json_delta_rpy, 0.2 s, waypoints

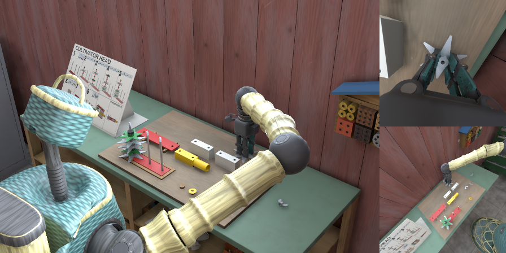R 826 -123 37, -1 0 -100, 100 -9 -1, 21. Camera -588 -949 1194, 67 52 -54, 60 -80 -3

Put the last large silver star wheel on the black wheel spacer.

{"arm": {"position": {"x": -3.1, "y": 5.0, "z": 20.6}, "rotation": {"roll": 0.0, "pitch": -0.1, "yaw": 0.0}, "grip": 0.12}}
